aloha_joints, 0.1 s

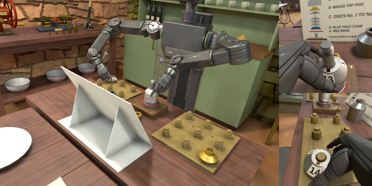R joints 44 90 -76 96 142 -62 -62, 325 -377 794, -41 34 -85, 64 77 0, 58, tips 13 -9 104, 12 87 104, 5 36 62, -8 34 55, -18 33 50. L joints 98 32 -117 130 29 -70 147, 460 14 875, 17 -50 -85, -95 -32 0, 45, tips 12 1 104, 12 -77 105, 5 -38 53, -9 -36 47, -18 -35 43. Torso joints 649. Base. Camera 1342 441 1346, -78 -45 -45, -53 84 8
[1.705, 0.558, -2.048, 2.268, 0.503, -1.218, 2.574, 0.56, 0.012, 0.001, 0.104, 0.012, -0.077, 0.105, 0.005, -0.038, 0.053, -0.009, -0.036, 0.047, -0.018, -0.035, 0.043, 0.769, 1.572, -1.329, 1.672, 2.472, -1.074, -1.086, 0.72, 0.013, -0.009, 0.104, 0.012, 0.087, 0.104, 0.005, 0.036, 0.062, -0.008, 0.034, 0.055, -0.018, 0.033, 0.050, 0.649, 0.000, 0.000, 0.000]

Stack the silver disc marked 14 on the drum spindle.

[1.704, 0.562, -2.050, 2.268, 0.500, -1.216, 2.574, 0.55, 0.012, 0.001, 0.104, 0.012, -0.077, 0.105, 0.005, -0.038, 0.053, -0.009, -0.036, 0.047, -0.018, -0.034, 0.043, 0.761, 1.585, -1.337, 1.687, 2.491, -1.047, -1.097, 0.50, 0.013, 0.005, 0.105, 0.012, 0.078, 0.105, 0.005, 0.036, 0.062, -0.008, 0.034, 0.055, -0.017, 0.033, 0.050, 0.649, 0.000, 0.000, 0.000]
